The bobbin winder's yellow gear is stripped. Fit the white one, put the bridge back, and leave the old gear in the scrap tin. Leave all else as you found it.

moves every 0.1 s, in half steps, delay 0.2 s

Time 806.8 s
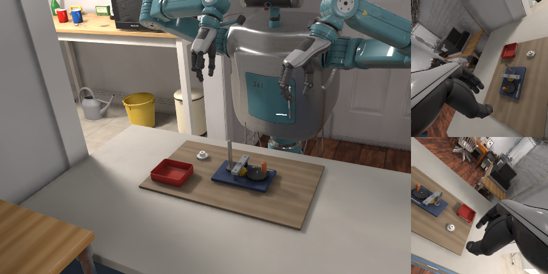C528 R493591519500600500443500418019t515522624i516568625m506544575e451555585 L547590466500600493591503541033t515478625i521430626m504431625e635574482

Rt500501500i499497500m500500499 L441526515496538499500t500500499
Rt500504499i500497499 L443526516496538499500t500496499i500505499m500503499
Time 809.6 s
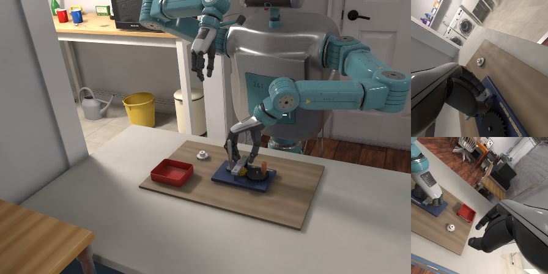C528 R493591519500600500443500418012t515528625i516566625m506544575e451555585 L517638473492598484589500455025t515473624i521434625m504434625e611595475

Lt500495500i500505500m500504500
hold
Li500505500m500504500
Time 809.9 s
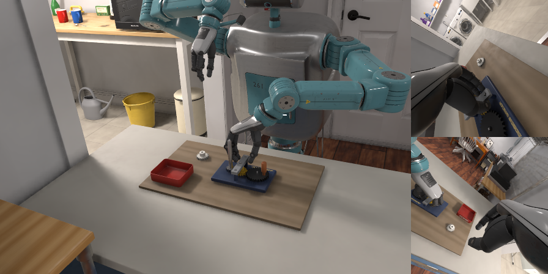C528 R493591519500600500443500418012t515528625i516566625m506544575e451555585 L517638473492598484589500455025t515473624i521434625m504434625e611595475

Lt500501500i500505500m500504500
Li500503500m500504500
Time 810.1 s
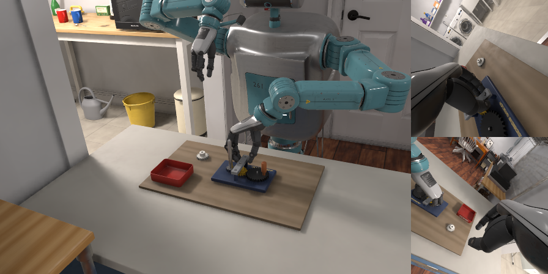C528 R493591519500600500443500418012t515528625i516566625m506544575e451555585 L517638473492598484589500455018t515470624i521438625m504437625e611595475

Li500499500m500505500
Lt500498500i500502500m499500500
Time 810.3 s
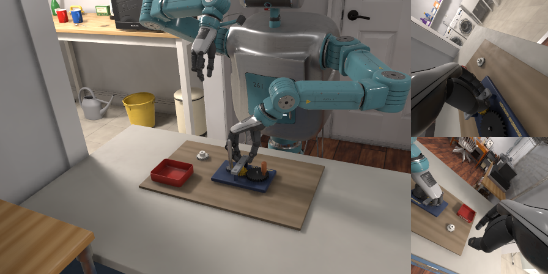C528 R493591519500600500443500418012t515528625i516566625m506544575e451555585 L517638473492598484589500455017t515471625i521440626m504439625e611595475

Lt500491498i500506498m500501499
Lt501484496i499511497m500503498
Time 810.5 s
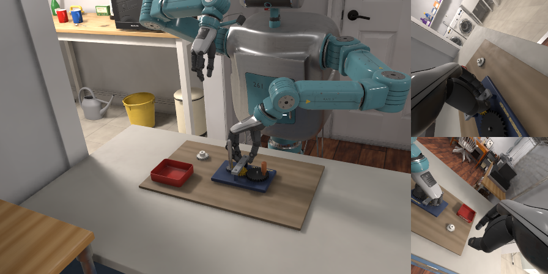C528 R493591519500600500443500418012t515528625i516566625m506544575e451555585 L517638473492598484589500455017t515472625i521439626m504441626e611595475

Lt502481494i499512495m501506497
hold
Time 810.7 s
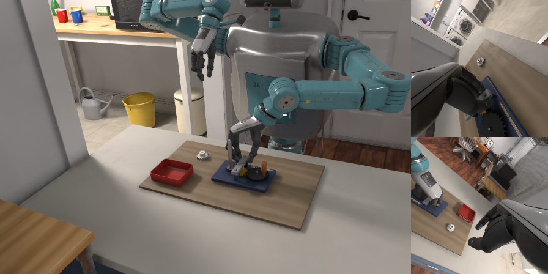C528 R493591519500600500443500418012t515528625i516566625m506544575e451555585 L517638473492598484589500455015t515470624i521441625m504440625e611595475

Lt502482494i500513495m500507497
hold
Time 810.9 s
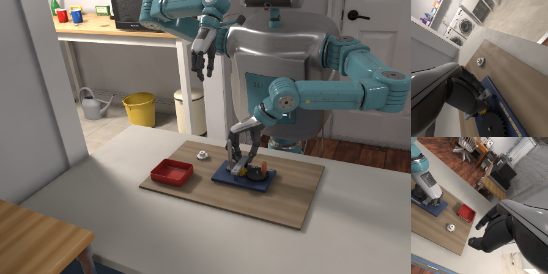C528 R493591519500600500443500418012t515528625i516566625m506544575e451555585 L517638473492598484589500455014t515469624i521441625m504440625e611595475

Lm500506498
hold
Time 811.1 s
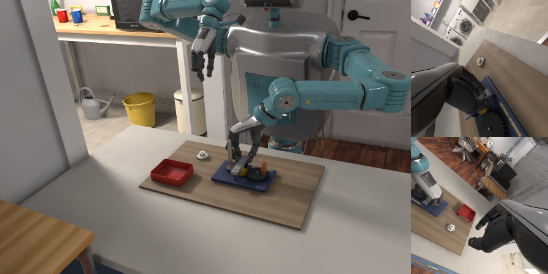C528 R493591519500600500443500418012t515528625i516566625m506544575e451555585 L517638473492598484589500455013t515469624i522441625m504441625e611595475

R501502496 L500498500
R508504481500492500500 L500482500
R515510462500484500500 L500464500
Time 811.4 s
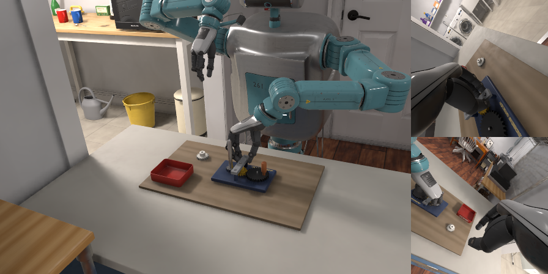C528 R493591519500600500443500418012t515528625i516566625m506544575e451555585 L517638473492598484589500455013t515469624i522441625m504440625e611595475

R525516438500476500500 L500442500
R533520419500468500500 L507430497
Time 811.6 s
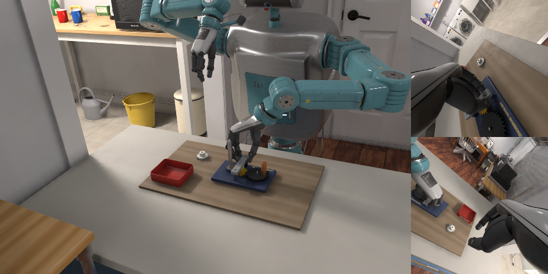C528 R493592517500600500445500416012t515528625i516566625m506544575e451555584 L517637473492598484589500455013t515469624i522441625m504440625e611595475

R538522408500462500500 L533434483
R539524404498462500500 L565450468e552478506
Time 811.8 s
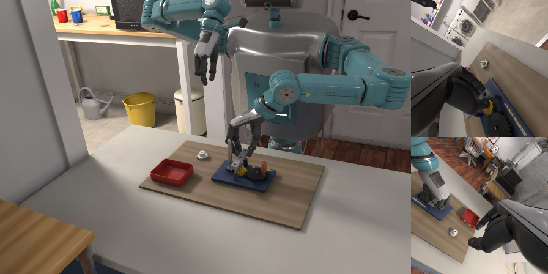C528 R496593511500600500452500412012t515527625i516566625m506544575e453557580 L517631473492598484589500455013t515469624i522442625m504440625e611593474

R539524402498462500500 L586480456e572492510
R539524402498460500500 L593506454e577506514
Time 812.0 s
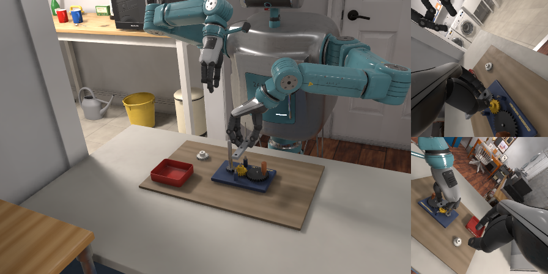C528 R500595502500600501464501407012t515527625i516566625m506544575e456560574 L519624471492598484589500455013t515469624i522442625m504440625e613590475

R538528408498460500500 L590524455
R533530417498460500500 L582526457
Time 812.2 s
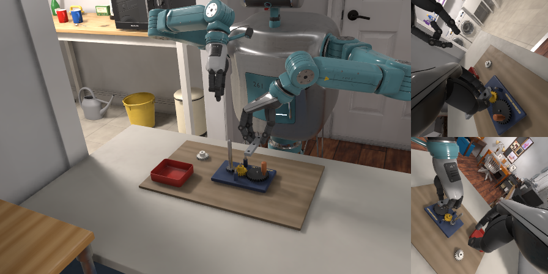C528 R505598489500600501481501402012t515527625i516566625m506544575e462565564 L531621466492598484589500455013t515469624i522442625m504440625e624589476

R529534427496460499500 L565520468
R525544436496462499500 L544514479
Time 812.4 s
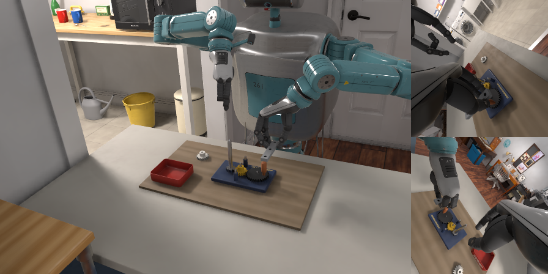C528 R509602480500600501495501400012t515527625i516566625m506544575e467569559 L540624461492598484589500455013t515469624i522442625m504440625e631591478

R519568451498466500500 L521508488
R514590464498470500500
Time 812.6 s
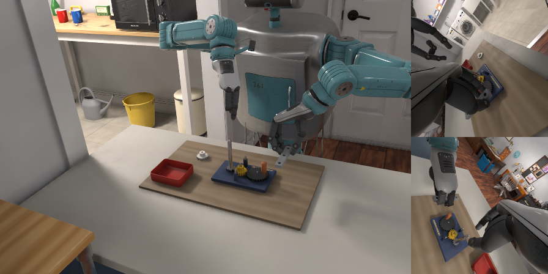C528 R512606472500600501510501400012t515527625i516566625m506544575e471573555 L547626458492598484589500455013t515469624i522442625m504440625e635592480

R506600481498482500500 L500500500
R501598494
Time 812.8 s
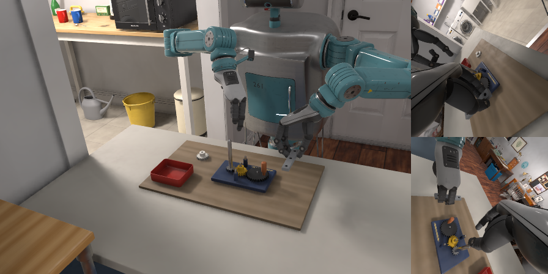C528 R514613467500600501522501402012t515527625i516566625m506544575e473579552 L548626457492598484589500455013t515469624i522442625m504440625e635592480

R500578502
R500554502
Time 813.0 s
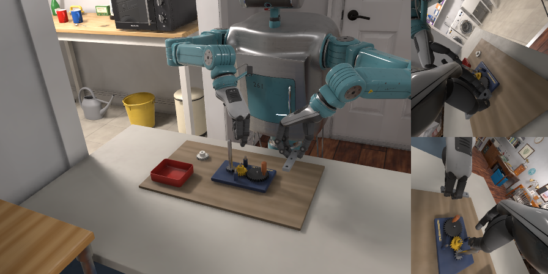C528 R514624466500600500527500404012t515527625i516566625m506544575e472585552 L548626457492598484589500455013t515469624i522442625m504440625e635592480

R500526500
R500508500 Lt503482494m500507497
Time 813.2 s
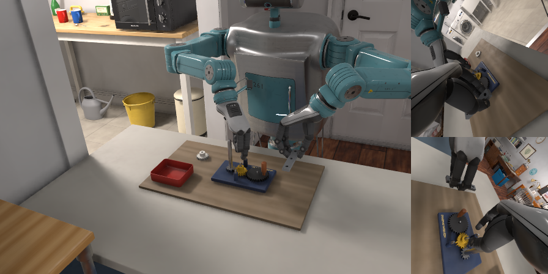C528 R514632466500600500527500404012t515527625i516566625m506544575e471588552 L548626457492598484589500455013t515469624i522442625m504440625e635592480

hold
hold
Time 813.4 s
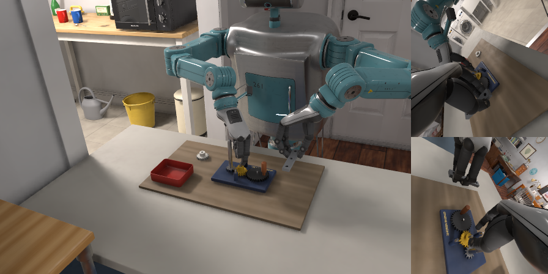C528 R514634466500600500527500404012t515527625i516566625m506544575e471589552 L548626457492598484589500455013t515469624i522442625m504440625e635592480

R500512500
R500526500
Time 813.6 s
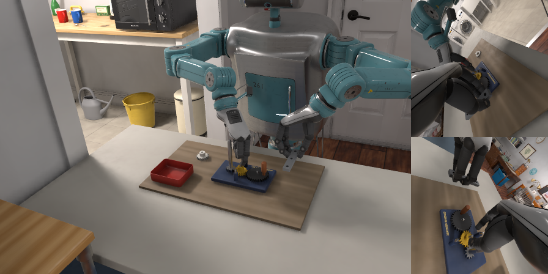C528 R514634466500600500527500404012t515527625i516566625m506544575e471589552 L548626457492598484589500455013t516469624i522442625m504441625e635592480

R500532502
R500526502
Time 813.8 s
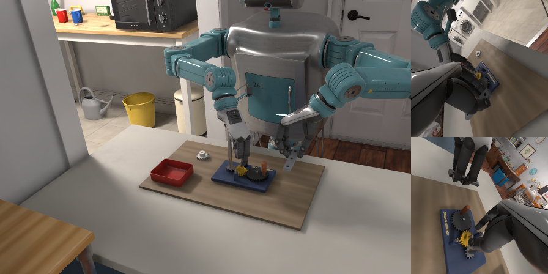C528 R514635466500600500527500404012t515527625i516566625m506544575e471589552 L548626457492598484589500455013t516469624i522442625m504441625e635592480

R500516500
hold
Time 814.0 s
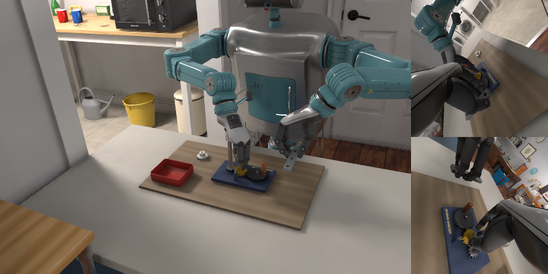C528 R514639466500600500527500404012t515527625i516566625m506544575e470592552 L548626457492598484589500455013t516469624i522442625m504441625e635592480

hold
hold
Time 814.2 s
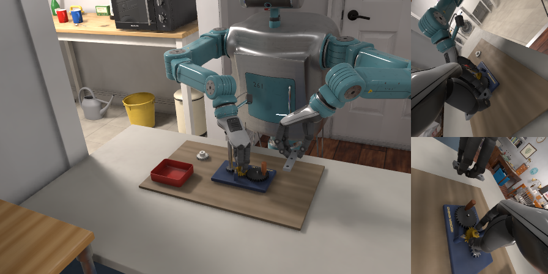C528 R514640466500600500527500404012t515527625i516566625m506544575e471592552 L548626457492598484589500455013t516469624i522442625m504441625e635592480

Rt500507500i500496500
hold
Rt500507500i500496500
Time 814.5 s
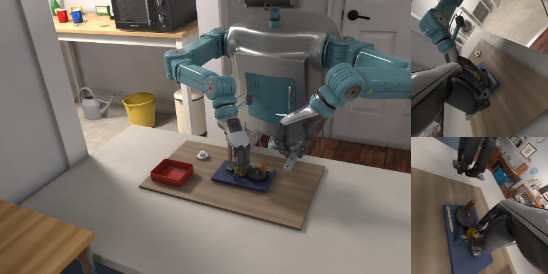C528 R514640466500600500527500404012t515528625i516566625m506544575e471592552 L548626457492598484589500455013t516469624i522442625m504441625e635592480

Rt500501499i500496500
Rt500500499i500495500
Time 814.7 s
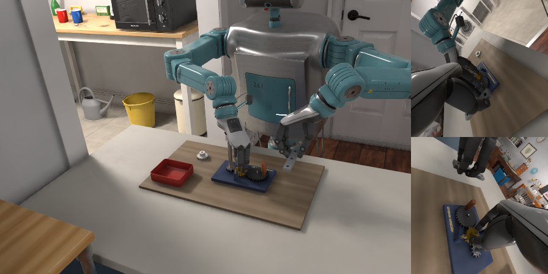C528 R514640466500600500527500404007t515532625i516563625m506544575e471592552 L548626457492598484589500455013t516469624i522442625m504441625e635592480

Rt500507498i500497499m500500499
Rt501514497i501492497m500500497
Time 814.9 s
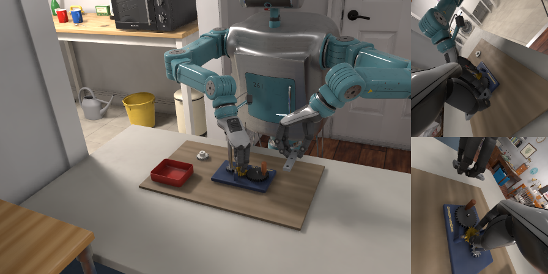C528 R514640466500600500527500404007t515531625i515561626m506544575e471592552 L548626457492598484589500455013t516469624i522442625m504441625e635592480

Rt502519494i502488495
Rt502519494i502486495m500500497
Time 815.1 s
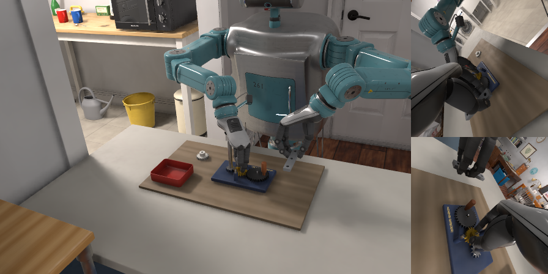C528 R514640466500600500527500404006t515532625i515561625m506544574e471592552 L548626457492598484589500455013t516469624i522442625m504441625e635592480

Rm500500497
Rm500500497
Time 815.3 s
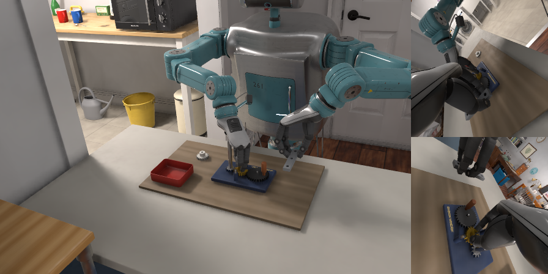C528 R514640466500600500527500404004t515533624i516560625m506544572e471592552 L548626457492598484589500455013t516469624i522442625m504441625e635592480

Rm500500497
Rm500500497
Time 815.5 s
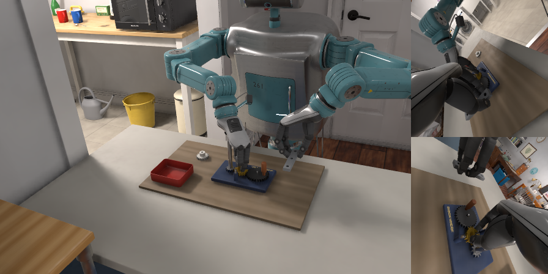C528 R514640466500600500527500404004t515533625i516560625m506544570e471592552 L548626457492598484589500455013t516469624i522442625m504441625e635592480

hold
R500498500m500500497
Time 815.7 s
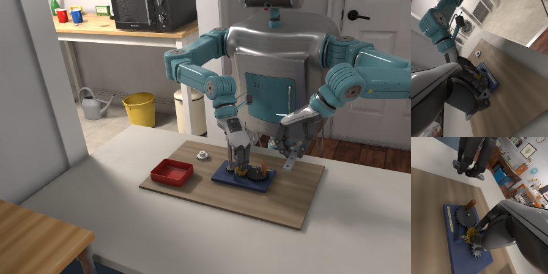C528 R514640466500600500527500404004t515533625i516560625m507544567e471592552 L548626457492598484589500455013t516469624i522442625m504441625e635592480

R500482500
R500464500m500500497 Lt501482494i498513496m501507497
R500450498
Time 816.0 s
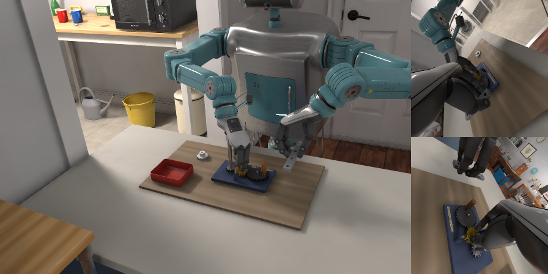C528 R514640466500600500527500404004t514533624i516560625m507544567e470592552 L548626457492598484589500455013t516469624i522442625m504441625e635592480

R500440498
R500426500
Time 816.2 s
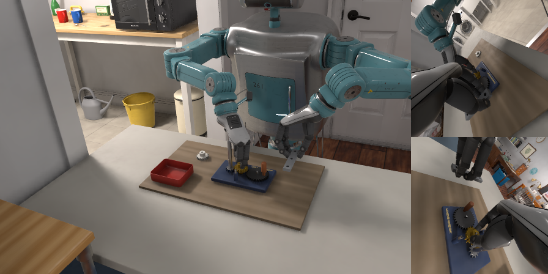C528 R514636466500600500527500404004t514534624i516560625m507544565e470590552 L548626457492598484589500455013t516469624i522441625m504441625e635592480

R500412500
R500400500
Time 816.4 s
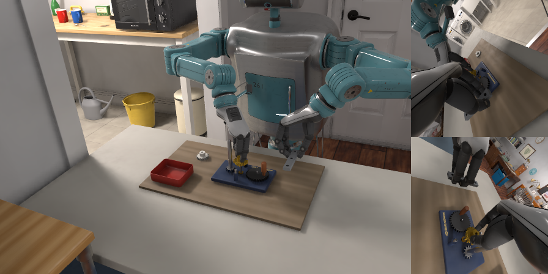C528 R514628466500600500527500404003t514534624i516560625m507544564e471585552 L548626457492598484589500455013t515469624i521442626m504441625e635592480

R496400501502502500500e519434506
R466424504500506500500e498442516
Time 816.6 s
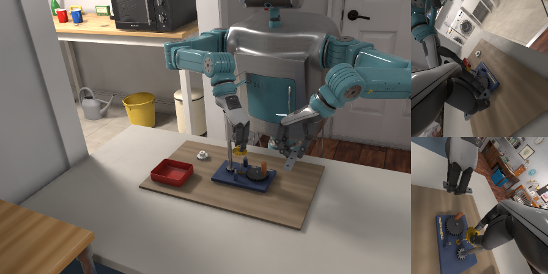C528 R514621466500600500526500404003t514534624i516560625m507544564e472582552 L548626457492598484589500455013t515469624i521442626m504441625e635592480

R434456509500510500500
R411500512500510500500
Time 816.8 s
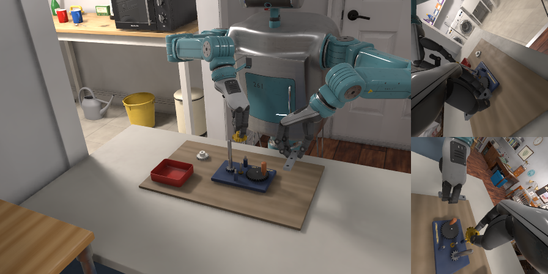C528 R513608466500600500526500403003t514534624i516560625m507544564e474573553 L548626457492598484589500455013t515469624i521442626m504441625e635592480

R405532511500510500500
R405552511500508500500t504517495m500501499
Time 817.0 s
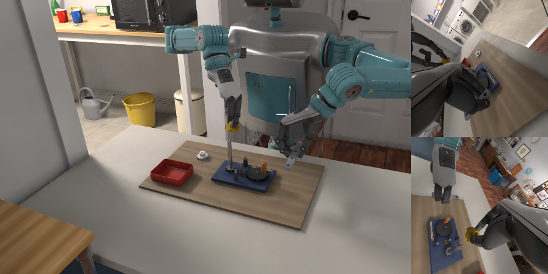C528 R505605467500600500522500402003t514534624i516560625m507544564e469572556 L548626457492598484589500455013t515469624i521442626m504441625e635592480

R409556512500508500500
R413560513502508500500
